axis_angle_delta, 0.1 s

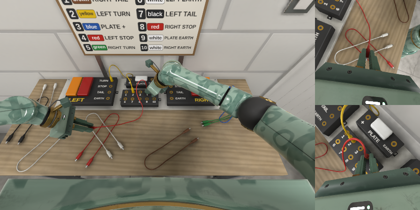R 542 45 60, 28 46 -84, 87 -50 2, 12. L 336 272 81, 10 -58 -81, -99 -17 0, 11. Base. Head 0 57. Camera 108 1 604, 54 0 -84, 0 -100 0

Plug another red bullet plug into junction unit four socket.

right position: -0.1 -0.1 0.1; gripper: 2.6
left position: -0.1 0.0 0.0; gripper: 0.0
base: 0.0 0.0 0.0
